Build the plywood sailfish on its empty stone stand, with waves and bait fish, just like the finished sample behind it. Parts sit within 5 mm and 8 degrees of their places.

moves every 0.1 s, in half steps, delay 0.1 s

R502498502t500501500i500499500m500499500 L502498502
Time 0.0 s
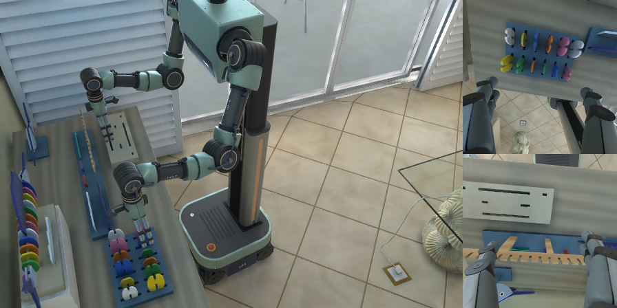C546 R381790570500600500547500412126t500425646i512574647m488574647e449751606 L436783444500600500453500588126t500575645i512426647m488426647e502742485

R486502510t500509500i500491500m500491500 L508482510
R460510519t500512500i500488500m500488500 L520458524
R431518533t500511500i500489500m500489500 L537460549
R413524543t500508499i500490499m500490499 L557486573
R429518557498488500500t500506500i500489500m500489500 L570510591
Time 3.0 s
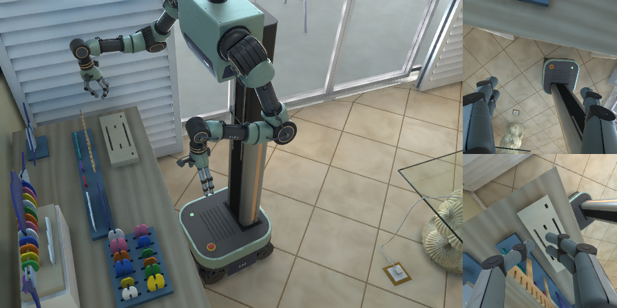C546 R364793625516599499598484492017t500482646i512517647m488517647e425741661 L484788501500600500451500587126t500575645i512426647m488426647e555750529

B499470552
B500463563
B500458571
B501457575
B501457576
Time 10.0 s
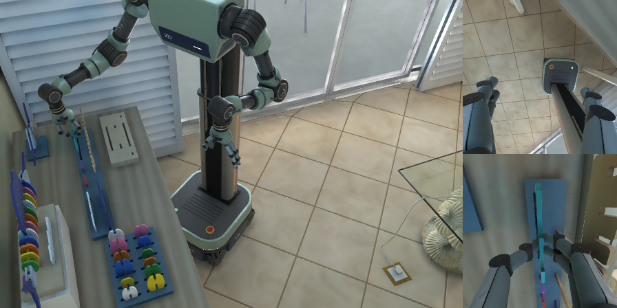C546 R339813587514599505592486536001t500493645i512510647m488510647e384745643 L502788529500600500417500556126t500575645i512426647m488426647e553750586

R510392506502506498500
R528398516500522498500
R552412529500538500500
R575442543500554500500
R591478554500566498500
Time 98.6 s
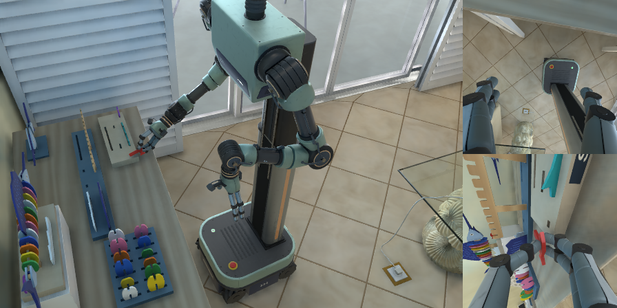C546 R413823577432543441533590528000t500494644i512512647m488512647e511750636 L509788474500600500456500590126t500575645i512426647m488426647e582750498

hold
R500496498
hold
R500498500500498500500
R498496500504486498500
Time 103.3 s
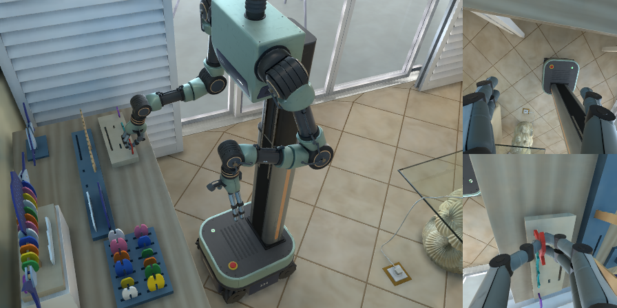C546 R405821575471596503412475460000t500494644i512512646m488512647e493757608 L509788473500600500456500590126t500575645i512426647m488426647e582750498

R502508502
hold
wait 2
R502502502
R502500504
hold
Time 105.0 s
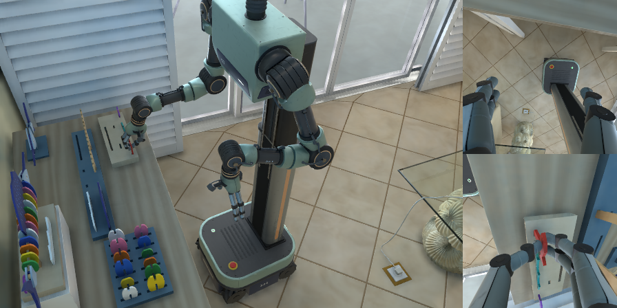C546 R405822575471596503412475461000t500499641i512516648m488516648e493757608 L510788473500600500456500590126t500575645i512426647m488426647e582750498

R500498500500500502500i500489498m500490497
R502490500i500483495m500484495
R502488500
R502490502498500500500
R500494506488500496500
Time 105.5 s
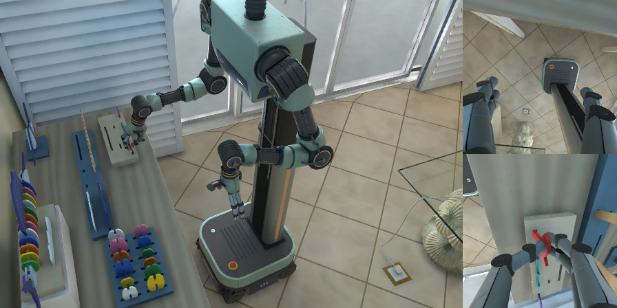C546 R405821575470595503412474461000t500499641i512515649m488515648e493757609 L509788473500600500456500590126t500575645i512426647m488426647e582750498

R496494512480500492500
R494496516476500490500
R496496516476498490500
R498498510484498494500
hold
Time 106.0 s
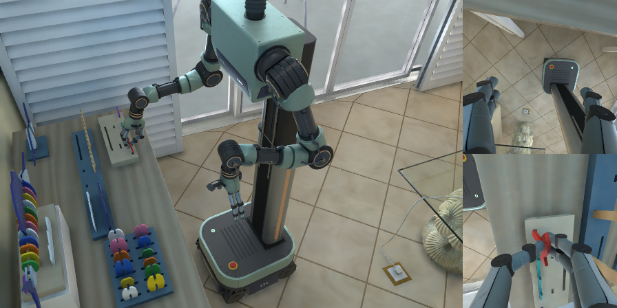C546 R404820578478596486410474464000t500499641i512515649m488515648e488755621 L509788474500600500456500590126t500575645i512426647m488426647e582750498

hold
hold
hold
R502498502
R504498502
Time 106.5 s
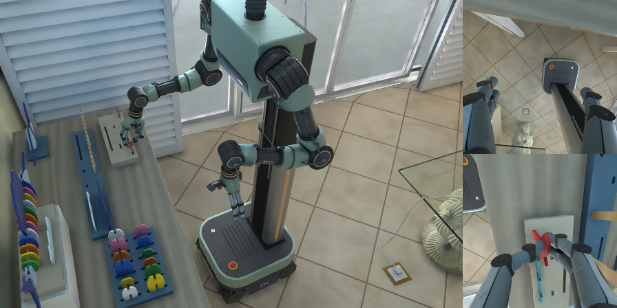C546 R404820577478596486410474465000t500499641i512515649m488515648e488755621 L509788473500600500456500590126t500575645i512426647m488426647e582750498

hold
hold
hold
R504500500496500510500
R506504502494500518500
R510506504494498524500
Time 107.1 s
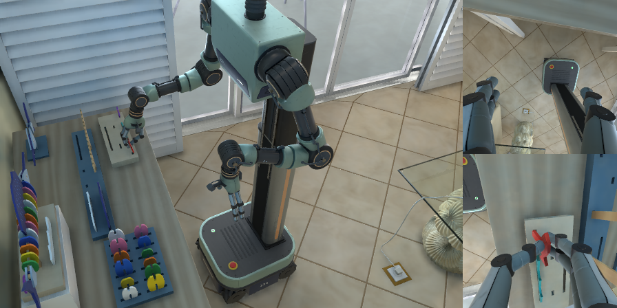C546 R404821577474595484411470465000t500499641i512515649m488515648e491755622 L509788473500600500456500590126t500575645i512426647m488426647e582750498

R510504502494498522500
R508502500496498514500
hold
R500500500500500502500
hold
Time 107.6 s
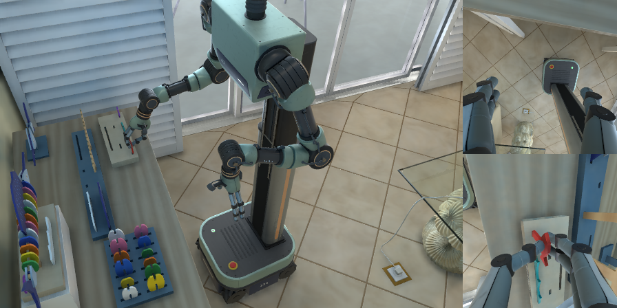C546 R405822578462591481416458465000t500499641i512515649m488515648e497755624 L509788474500600500456500590126t500575645i512426647m488426647e582750498

hold
R500498502
R498500502
R498502504
R500504504
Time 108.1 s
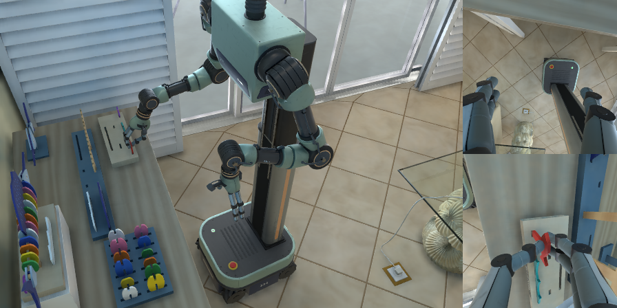C546 R405822578462591481416458465000t500499641i512515649m488515648e497755624 L509788474500600500456500590126t500575645i512426647m488426647e582750498

R500504504
R500502504
R500500504502500500500
hold
R502500498502500502500
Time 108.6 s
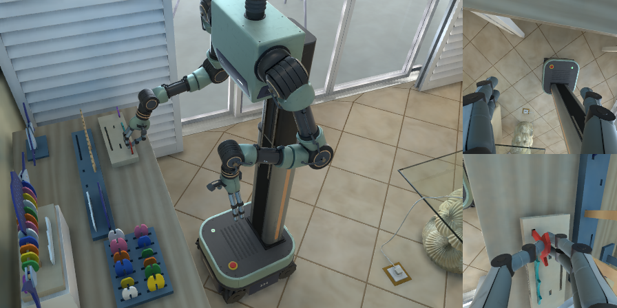C546 R405823579462591481416458465000t500499641i512515649m488515648e496755625 L509788474500600500456500590126t500575645i512426647m488426647e582750498

R502500498504500502500
hold
hold
R502500500502500500500
hold
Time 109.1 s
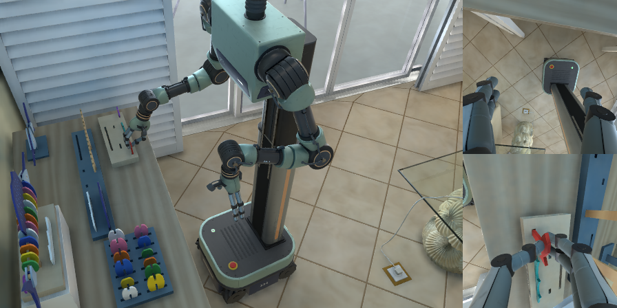C546 R405823578462591483417458464000t500499641i512515649m488515648e497755623 L509788473500600500456500590126t500575645i512426647m488426647e582750498

hold
hold
R504500494512500506500
R506502490522500510500
R508504486526500510500
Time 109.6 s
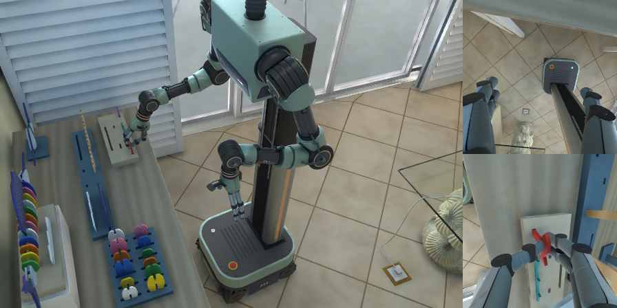C546 R405824578459591488418458462000t500499641i512515649m488515648e499756618 L509788474500600500456500590126t500575645i512426647m488426647e582750498

R506508488524500510500
R504518492
R502526498
R502520502
hold
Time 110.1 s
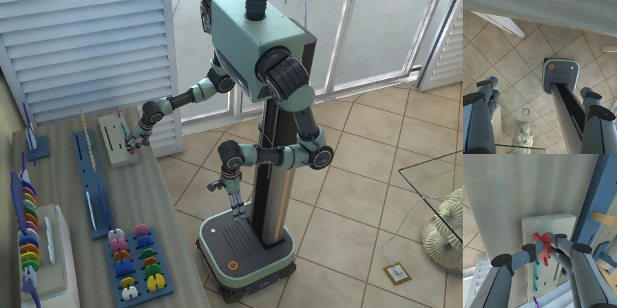C546 R406828576455589500420459456000t500499641i512515649m488515648e501757610 L509788473500600500456500590126t500575645i512426647m488426647e582750498

hold
hold
Rt500490503i500502500m500505500
Rt500480504i500504500m500508500
Rt500480504i500505500m500510500
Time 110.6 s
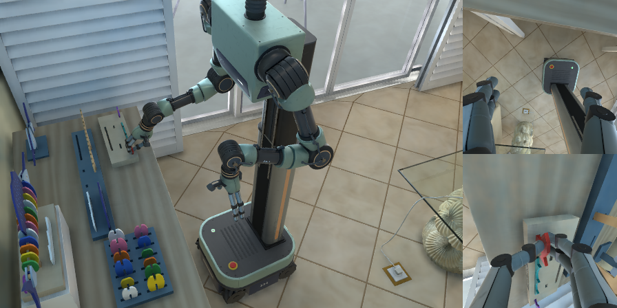C546 R406828576455589500420459456004t500495642i512516649m488516648e501757610 L509788473500600500456500590126t500575645i512426647m488426647e582750498

Rt500486502m500505500
Rt500499501i500501499m500499500
Rt500504500i500500498m500497499
Rt500505500m500497499
Rt500503500m500498499
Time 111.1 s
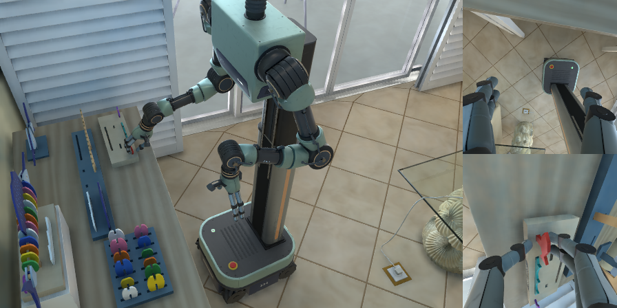C546 R406828576455589500420459456021t500482645i512519648m488521648e501757610 L509788473500600500456500590126t500575645i512426647m488426647e582750498

Rt500502500m500499499
hold
hold
R498460500t500498500i500498499m500497500
R498424502500496500500
R502414516500478498500
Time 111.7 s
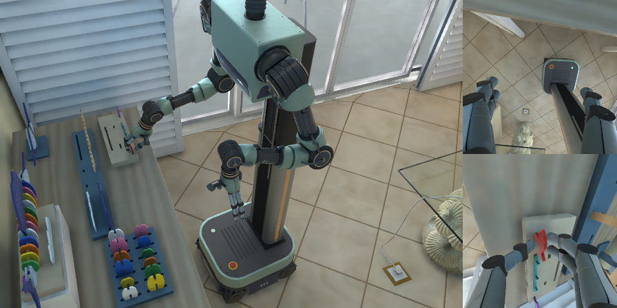C546 R405821576454589499420459456018t500483645i512518647m488518647e502756611 L509788473500600500456500590126t500575645i512426647m488426647e582750498

R509432532502454494500
R513454544502438492500i500499500
R513468548500430490500
R513472552500426488500
R513472550502426490500
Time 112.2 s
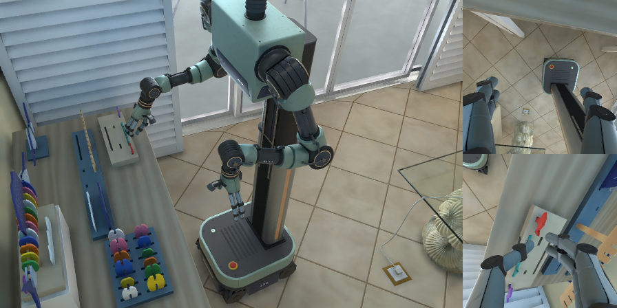C546 R408809586467592479451464421017t500482645i512517646m488517647e496750639 L509788474500600500456500590126t500575645i512426647m488426647e582750498

R515472548502426490500
R513474544504428490500
R513472546506426492500
R513474544506428492500
R515474546506426494500
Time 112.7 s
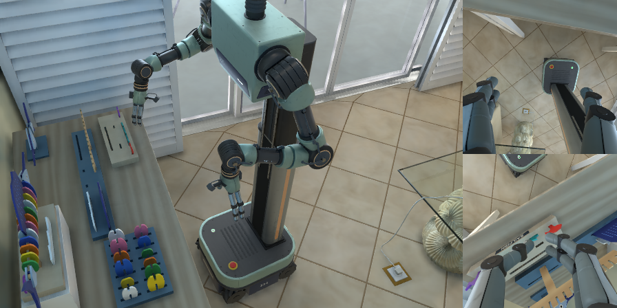C546 R412803598491595470507470405017t500482645i512517646m488516647e482734660 L509788474500600500456500590126t500575645i512426647m488426647e582750498

R515472544508426494500
R515472544508426496500
R515472542510428498500
R515472542510428498500
R515472542510428498500
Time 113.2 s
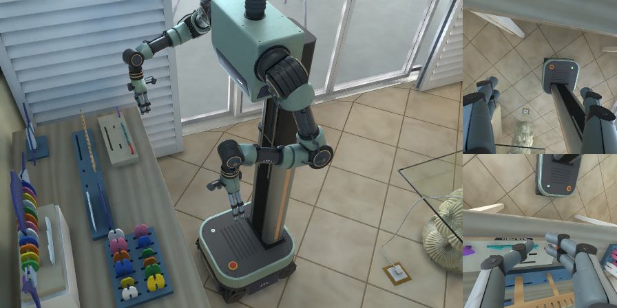C546 R416796609512597479563476426017t500482645i512517646m488516647e474725666 L509788474500600500456500590126t500575645i512426647m488426647e582750498

R513476538508434498500
R513480530506448500500
R510488518504468500500
hold
hold
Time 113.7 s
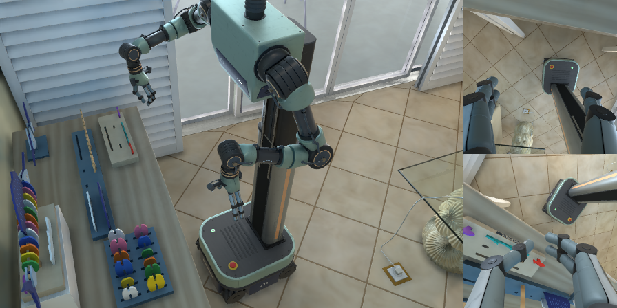C546 R419792616519598489586478454017t500482645i512517646m488516647e471722668 L509788474500600500456500590126t500575645i512426647m488426647e582750498

hold
hold
hold
R502498498
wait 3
B501499502
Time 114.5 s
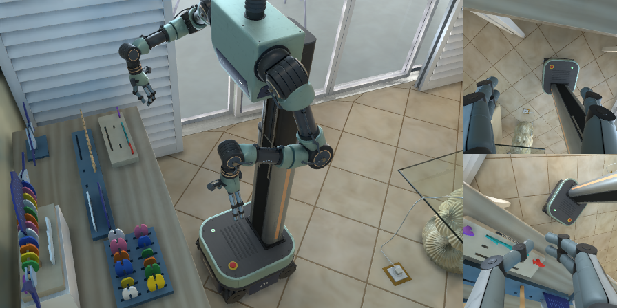C546 R418792616519598489586478454017t500482645i512517646m488516647e472722667 L509788474500600500456500590126t500575645i512426647m488426647e582750498

B503497510
B507495521
B511493533
B515490544
B518488554
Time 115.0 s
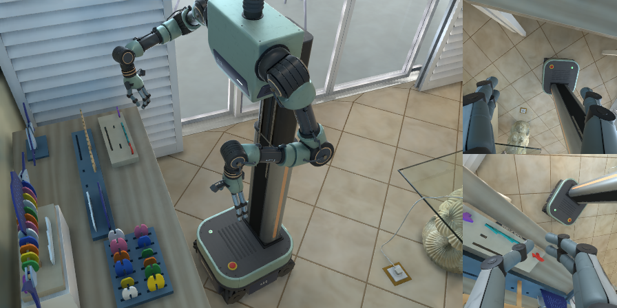C546 R410792606519598491590478461017t500482645i512517646m488516647e458722662 L512788472500600500448500586126t500575645i512426647m488426647e583750502

B521486564
B523486570
B525485576
B527484580
B528483584
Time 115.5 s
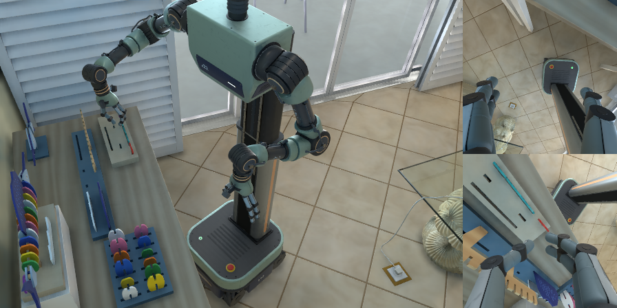C546 R388792573521598496596478485017t500482645i512517646m488516647e421722639 L521788469500600500428500570126t500575645i512426647m488426647e582750516

B528483583
B527483583
B526484580
B525485575
B524486571
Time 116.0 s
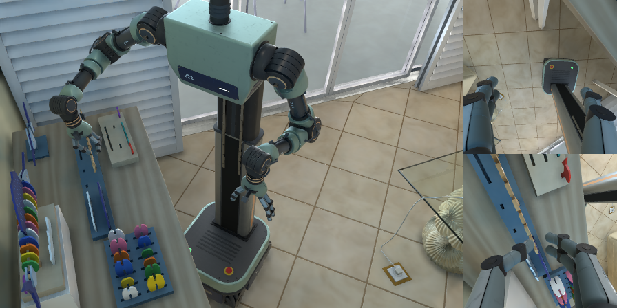C546 R374792529522598502597478513017t500482645i512517646m488516647e387722602 L531788468500600500411500546126t500575645i512426647m488426647e577750530

B521487564
B518489555
B514490545
B511492536
B507494524
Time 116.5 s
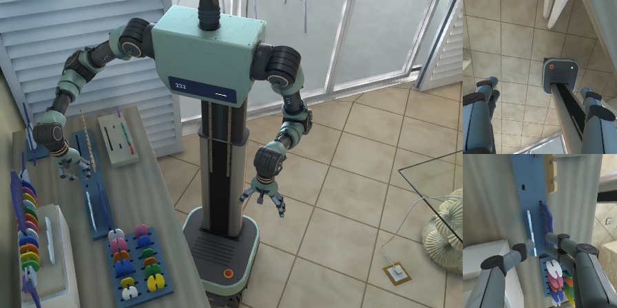C546 R373792500521598507593478531017t500482645i512517646m488516647e372722574 L539788469500600500404500529126t500575645i512426647m488426647e571750539

B504497512
hold
hold
Rt500504500
Rt500505500
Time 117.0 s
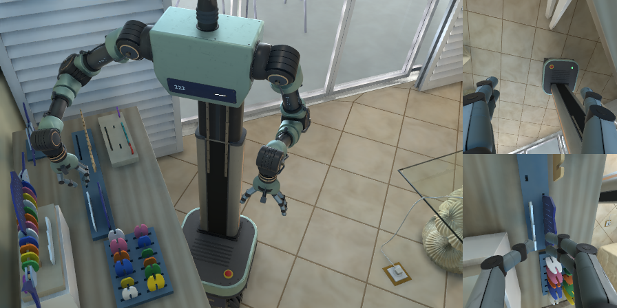C546 R373792497521598507592478533017t500483645i512517646m488516647e370722571 L540788469500600500404500527126t500575645i512426647m488426647e571750540

Rt500505500
hold
hold
hold
hold
hold
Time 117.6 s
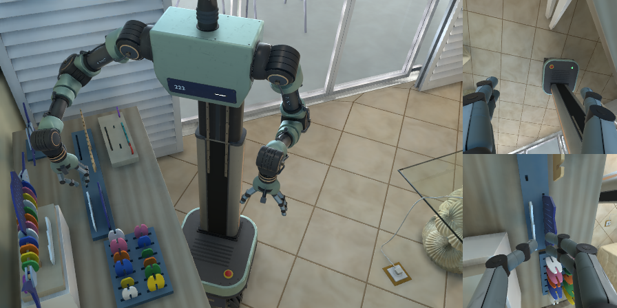C546 R373792497521598507592478533012t500488645i512517646m488516647e370722571 L539788469500600500404500527126t500575645i512426647m488426647e570750539

hold
R506522496
R510548490500498500500
R514570486500496502500
R516580484500496502500
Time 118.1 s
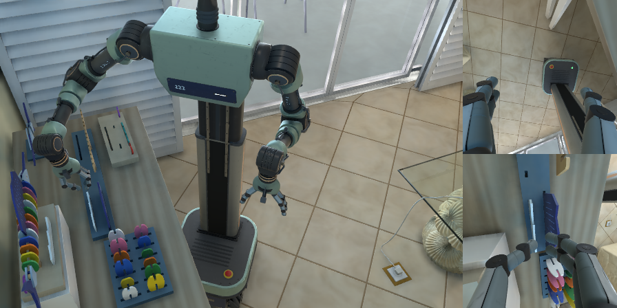C546 R374801495521598507591478534012t500488645i512517646m488516647e378732568 L539788469500600500404500527126t500575645i512426647m488426647e570750539

R512588490
R506592496
R502588502
R502580502
R500562502
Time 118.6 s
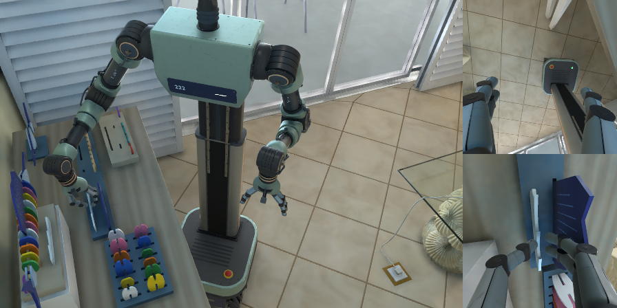C546 R376824494521598508591478535012t500488645i512517646m488516647e392745560 L539788469500600500404500527126t500575645i512426647m488426647e570750539

R496536500
R498514500
hold
hold
R500498502
